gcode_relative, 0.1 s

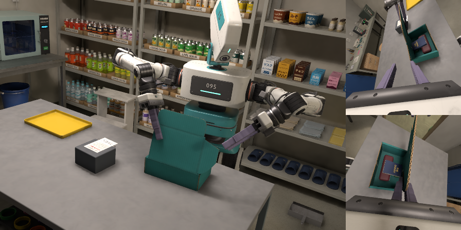R 583 -82 162, 27 45 -85, 96 -8 27, 8. L 624 183 211, 27 -70 -66, -89 8 -45, 51. Base. Camera 1672 304 718, -89 -28 -37, -34 94 9

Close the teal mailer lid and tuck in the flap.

T1 G91 G1 X0.0 Y0.0 Z0.0 A0.0 B0.0 C0.0 S0.0
T2 G91 G1 X7.3 Y-5.9 Z-3.6 A-0.4 B-0.4 C-0.1 S51.5
